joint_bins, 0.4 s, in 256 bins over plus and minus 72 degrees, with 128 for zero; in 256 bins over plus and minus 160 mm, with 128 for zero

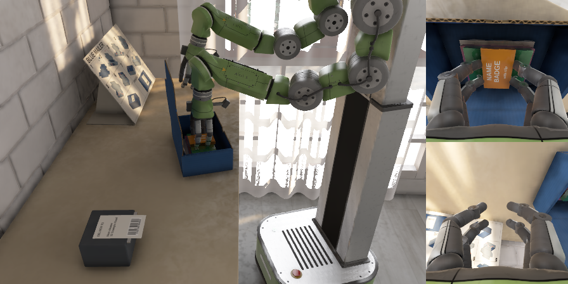R joints 13 -36 83 69 142 122 36, 491 -274 140, 31 1 -95, -1 100 0, 34, tips 18 -25 146, 18 25 146, -18 25 147, -18 -24 147. L joints -27 -5 57 53 43 -128 -19, 499 -4 59, 8 0 -100, 2 100 0, 49, tips 19 33 146, 18 -32 146, -18 -32 146, -18 33 146. Torso joints 755. Base. Camera 696 1066 754, -18 -82 -55, -97 23 -2

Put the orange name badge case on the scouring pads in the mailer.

127 140 133 112 125 136 101 100 128 122 128 128 134 128 128 135 129 128 121 129 128 128 127 128 128 129 128 97 128 139 131 128 112 132 128 111 132 128 145 132 128 128 128 128
